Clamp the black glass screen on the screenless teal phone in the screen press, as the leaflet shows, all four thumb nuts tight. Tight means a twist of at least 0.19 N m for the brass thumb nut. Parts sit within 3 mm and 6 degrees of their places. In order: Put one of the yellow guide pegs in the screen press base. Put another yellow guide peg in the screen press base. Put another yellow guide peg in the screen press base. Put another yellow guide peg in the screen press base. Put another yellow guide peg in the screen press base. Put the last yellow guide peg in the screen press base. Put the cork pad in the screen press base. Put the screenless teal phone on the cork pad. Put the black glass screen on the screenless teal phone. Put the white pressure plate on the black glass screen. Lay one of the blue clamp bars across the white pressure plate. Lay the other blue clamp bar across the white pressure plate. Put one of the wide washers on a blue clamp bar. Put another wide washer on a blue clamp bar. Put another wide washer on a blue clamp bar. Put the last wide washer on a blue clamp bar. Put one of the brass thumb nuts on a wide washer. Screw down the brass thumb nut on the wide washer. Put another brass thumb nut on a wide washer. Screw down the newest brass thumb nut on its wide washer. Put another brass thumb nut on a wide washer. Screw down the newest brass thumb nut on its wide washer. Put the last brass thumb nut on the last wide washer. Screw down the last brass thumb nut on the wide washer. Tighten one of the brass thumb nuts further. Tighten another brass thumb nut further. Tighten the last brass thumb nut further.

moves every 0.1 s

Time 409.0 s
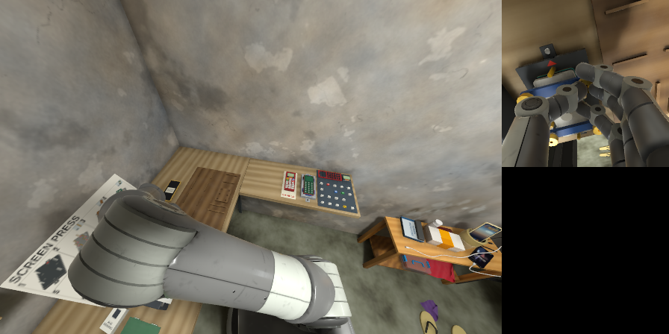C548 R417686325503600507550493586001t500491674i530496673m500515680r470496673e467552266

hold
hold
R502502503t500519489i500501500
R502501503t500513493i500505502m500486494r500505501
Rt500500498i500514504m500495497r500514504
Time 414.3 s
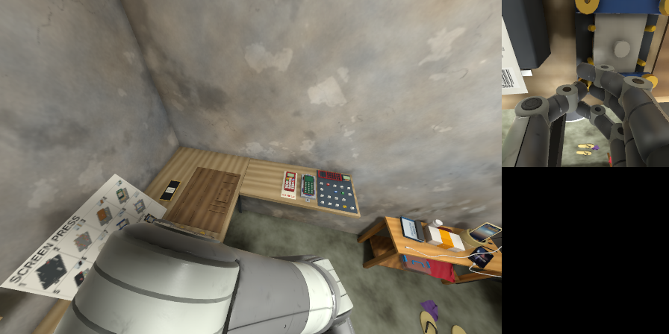C548 R438686294502600507529492595001t500491674i530497673m500515678r470496672e483539251

R500501504
R500501504500502500500
hold
hold
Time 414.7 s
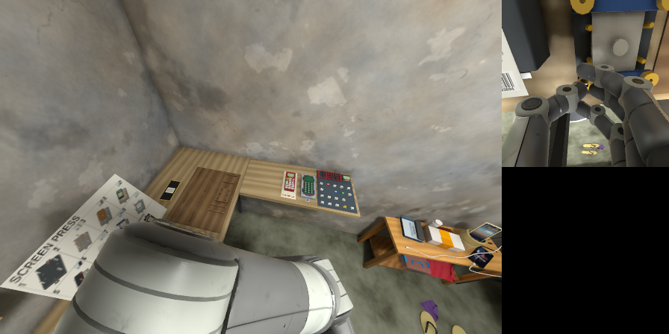C548 R438686294502600507531493595001t500490674i530497673m500515678r470496672e483539252

R500501504501506500500e499501503
R500502504501512500500e499500505
R500502504500519501500e499500506
R500502504500523501500e498501506
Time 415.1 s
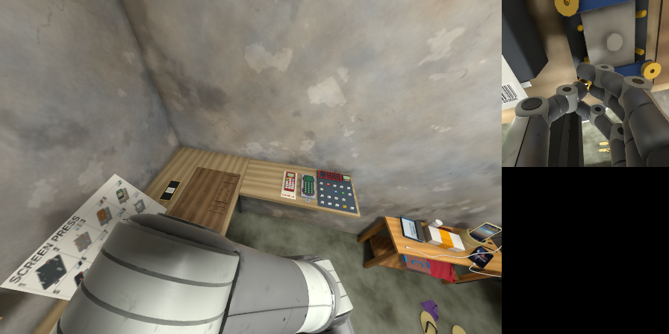C548 R438686294503600506546493589001t500490674i530497673m500515678r470496672e483539253

R501502504501520500500e498501507
R501502504501515500500e499500507
R501502504500509500500
R501502504500504500500
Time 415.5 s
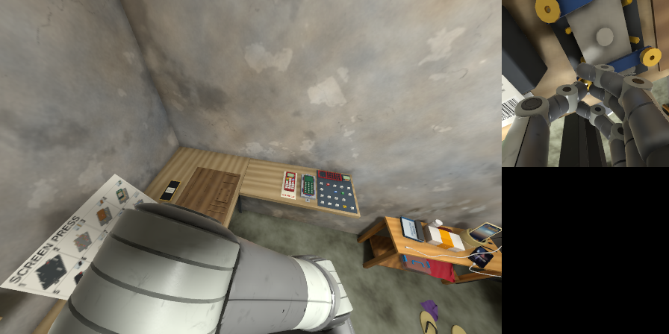C548 R438686294505600505563493577001t500491674i530497673m500515678r470496672e483538256

hold
hold
R501502504501511500500
R501502504500522500500e497502502
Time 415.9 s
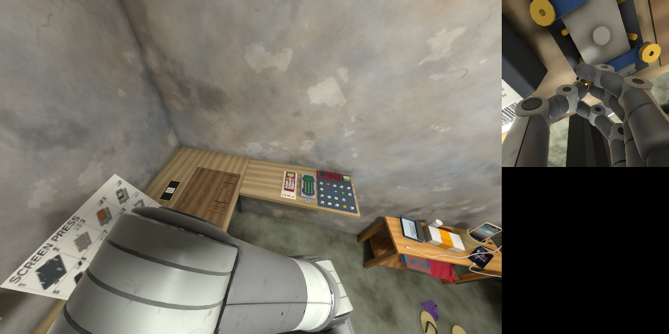C548 R438686294505600505571493570002t500491674i530497673m500515678r470496672e483539255

R502502504500533500500e496503502
R502502504500542500500e495503500
R502502503501546500500e494504499
R503502503501546500500e496503501
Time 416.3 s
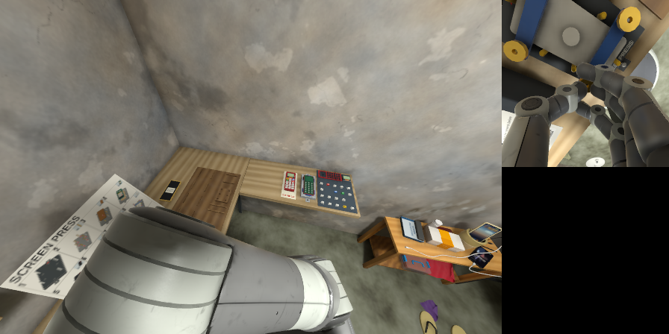C548 R437686295507600502597493525003t500491674i530497673m500517679r470496672e481540255

R504502502500546499500
R504502502500546499500
R504502502500546499500r500501500
R504502500500544500500
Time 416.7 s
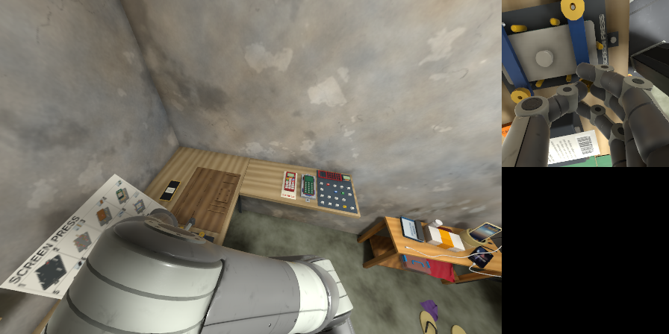C548 R437686295506600496587493451003t500491674i530497673m500517679r470496672e479542253

R505502500500536500500
R504502499499526499500
R503502498499515499500
R504502498
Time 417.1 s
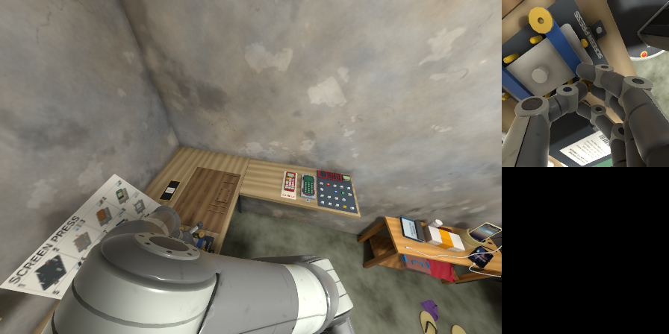C548 R437686295504600494567493426003t500491674i530497673m500517679r470497672e478543250

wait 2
R504501498t500516491i500502500m500485494r500501501
Rt500506496i500509502m500490496r500509503
R504500498t500494501i500516505m500497499r500517505
R504499498t500490502i500517505m500500499r500518505
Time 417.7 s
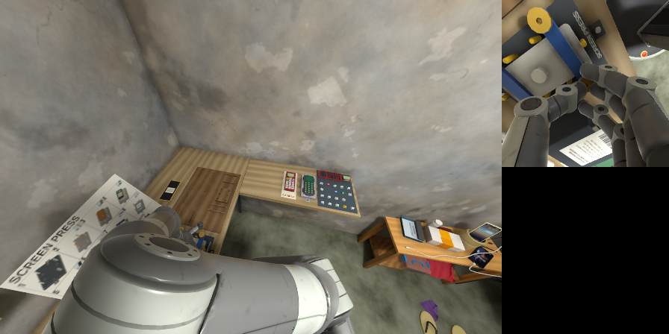C548 R438686295504600494567493426003t500489674i530505675m500515678r470504675e478543250

R503498499t500490502
R500498500500499500500t500492501
R499499500500489500500t500497500
R500500500500475500500
